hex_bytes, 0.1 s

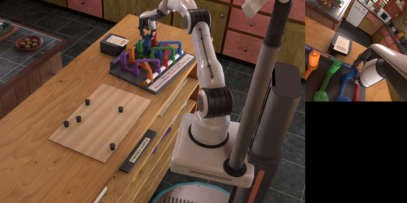R 20 1115 1857, -1 100 1, -73 -1 69, 7, tips 10 45 176, 32 83 178, 10 64 99, -14 59 88, -31 58 79. Base. Camera 1234, 3 65 76, 100 -5 0

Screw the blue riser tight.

800800800800800800FFF81A7FE7FE7ED801805800800800800800800800800800800800800
